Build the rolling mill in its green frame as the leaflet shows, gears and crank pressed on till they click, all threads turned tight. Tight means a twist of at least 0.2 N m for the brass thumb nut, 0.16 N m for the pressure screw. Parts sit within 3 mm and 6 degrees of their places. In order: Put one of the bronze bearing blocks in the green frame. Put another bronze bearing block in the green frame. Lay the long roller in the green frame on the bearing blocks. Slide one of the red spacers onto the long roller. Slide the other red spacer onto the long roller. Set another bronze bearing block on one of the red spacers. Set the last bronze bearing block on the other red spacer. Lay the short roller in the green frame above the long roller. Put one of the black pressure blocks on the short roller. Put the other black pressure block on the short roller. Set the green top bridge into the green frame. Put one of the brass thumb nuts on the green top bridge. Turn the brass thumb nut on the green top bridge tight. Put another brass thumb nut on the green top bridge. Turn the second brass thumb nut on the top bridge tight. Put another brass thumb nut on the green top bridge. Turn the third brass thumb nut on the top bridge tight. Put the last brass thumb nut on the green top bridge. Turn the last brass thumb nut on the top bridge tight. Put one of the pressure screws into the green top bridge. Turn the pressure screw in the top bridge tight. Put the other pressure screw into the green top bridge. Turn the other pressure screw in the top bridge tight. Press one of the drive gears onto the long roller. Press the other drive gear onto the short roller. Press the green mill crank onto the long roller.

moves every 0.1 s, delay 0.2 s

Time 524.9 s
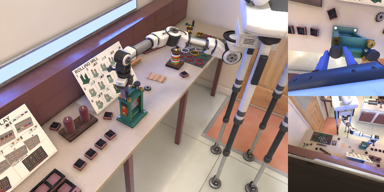C541 R472726506500600500518500598043e536675570

R500500500499439500500
R500500500500439500500
R500500500500439500500
R500500500500438500500
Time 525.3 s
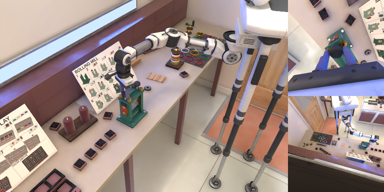C541 R472726506500600499436501577043e536677570

R500501500500438500500
R500500500499439500500
R500500500499439500500
R500500500500439500500
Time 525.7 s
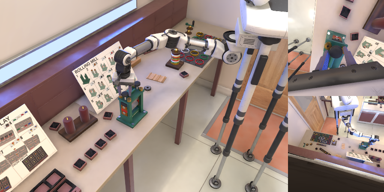C541 R472726506500600500401500510043e535678570

R500500499500439500500
R500500499500439500500
R500500500500438500500
R500501501500438500500
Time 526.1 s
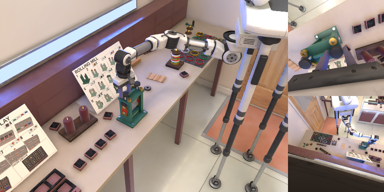C541 R472726506500600500428500431043e535680571

R500500500500443500489
R500500500500463500500
R500500500500485500500
hold
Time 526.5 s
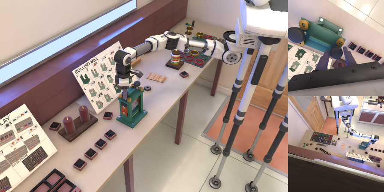C541 R472726506500600499516499401043e535681571

R500500500
hold
R500500500500504500500
R500500500500523500493
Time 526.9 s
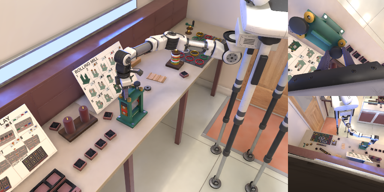C541 R472726506500600499529500404037e535681571

R500500500500545500500
R500500500500557500500
R500500500500559500500
R500500500500559500500
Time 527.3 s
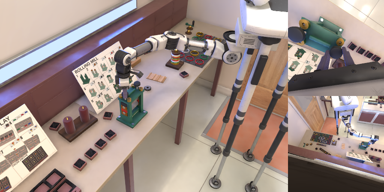C541 R472726506500600499508499400036e535681571

R500500500501559500500
R500500500501559500500
R500500500500559500500
R500500501500559499500
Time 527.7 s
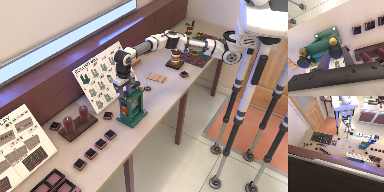C541 R472726506500600499424499435036e535679571

R500500501500560499500
R501500501501560500500
R501500500501559499500
R501500500500559499500
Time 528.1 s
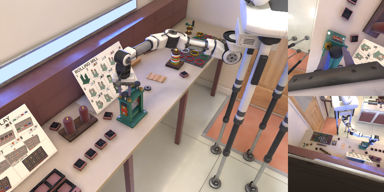C541 R472726506500600499401500513036e536678571

R501500500500559500500
R501500500500559500500
R501500500500559499500
R501500500500560499500
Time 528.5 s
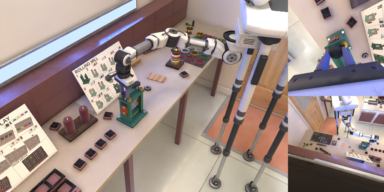C541 R472726506500600499436500577036e536676571

R501500500500560499500
R501500500500559499500
R501500500500559499500
R501499500501559500500
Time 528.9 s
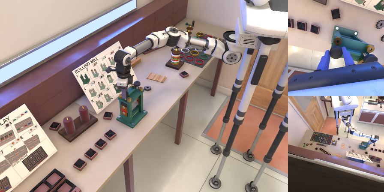C541 R472726506500600499525501597036e536674570

R501499500501556500500
R501499500500537500500
R500500501
hold
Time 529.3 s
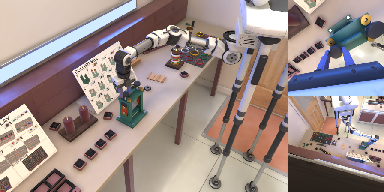C541 R472726506500600500583500556037e537672570

hold
R500500502501501499510
R500500502501501499506
hold
